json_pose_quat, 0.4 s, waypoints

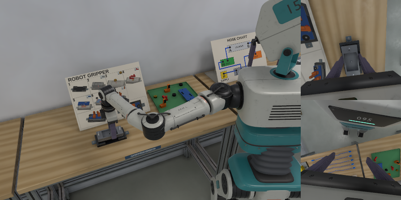R 290 -22 320, 0 0 -100, 0 100 0, 128. L 133 745 38, 6 6 -100, -92 -38 -8, 58. Base. Camera -736 478 868, 81 5 -59, 3 -100 -5
{"right": {"position": [0.290, -0.022, 0.320], "rotation": [0.000, 0.000, -1.000, 0.000], "gripper": 0.128}, "left": {"position": [0.133, 0.745, 0.038], "rotation": [0.042, -0.830, 0.556, -0.006], "gripper": 0.058}, "base": [0.000, 0.000, 0.000]}

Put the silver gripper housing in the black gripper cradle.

{"left": {"position": [0.132, 0.744, 0.034], "rotation": [0.041, -0.830, 0.556, -0.007], "gripper": 0.048}}
